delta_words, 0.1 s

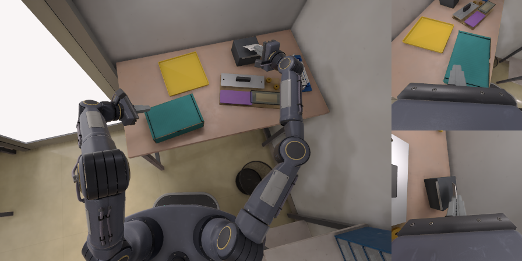R 274 734 624, -33 50 80, -12 -86 49, 0. L -202 754 341, 64 67 38, 51 -1 -86, 0. Base. Camera 891, 0 95 31, 100 0 0

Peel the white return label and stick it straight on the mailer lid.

R left 25 up 14 near 24 ccw 1 close 1 L right 0 open 1 B500500500
